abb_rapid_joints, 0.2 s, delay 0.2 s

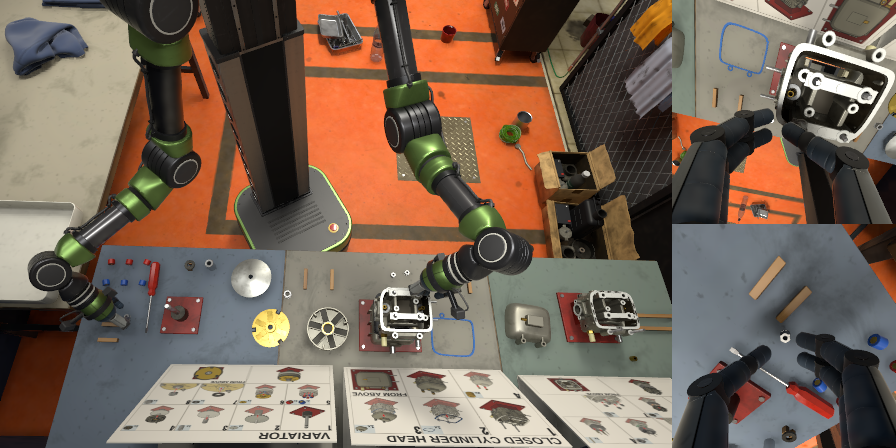R joints 68 11 82 40 -90 95, 322 -617 52, 0 0 -100, -94 -33 0, 25, tips 0 -22 145, 12 20 147, -12 20 147. L joints -9 43 66 42 -110 94, 673 57 256, 1 0 -100, -33 -94 -1, 8, tips 0 7 141, 12 -19 146, -12 -19 146. Torso joints 712. Base. Camera 739 -254 1080, -34 23 -91, 48 88 4
T_ROB_R: MoveAbsJ [67.5,11.2,81.9,40.2,-90.3,94.5], vmax, fine, tool0;
T_ROB_R: g_MoveTo 25.2;
T_ROB_R: Set_thumb [0.0,-21.8,145.5];
T_ROB_R: Set_index [11.5,20.5,146.6];
T_ROB_R: Set_middle [-11.5,20.4,146.7];
T_ROB_L: MoveAbsJ [-9.1,43.1,65.7,42.0,-110.5,94.1], vmax, fine, tool0;
T_ROB_L: g_MoveTo 8.4;
T_ROB_L: Set_thumb [0.0,6.5,140.6];
T_ROB_L: Set_index [11.5,-18.9,146.2];
T_ROB_L: Set_middle [-11.5,-19.0,146.2];
Set_torso [711.8];
Set_base [0.0,0.0,0.0];

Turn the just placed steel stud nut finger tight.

T_ROB_R: MoveAbsJ [67.5,11.4,81.8,40.2,-90.3,94.5], vmax, fine, tool0;
T_ROB_R: g_MoveTo 26.2;
T_ROB_R: Set_thumb [0.0,-22.0,146.1];
T_ROB_R: Set_index [11.5,20.8,146.7];
T_ROB_R: Set_middle [-11.5,20.8,146.8];
T_ROB_L: MoveAbsJ [-8.9,41.4,68.7,42.5,-111.9,95.0], vmax, fine, tool0;
T_ROB_L: g_MoveTo 30.6;
T_ROB_L: Set_thumb [0.0,29.5,147.1];
T_ROB_L: Set_index [11.5,-19.0,146.1];
T_ROB_L: Set_middle [-11.5,-19.6,146.3];
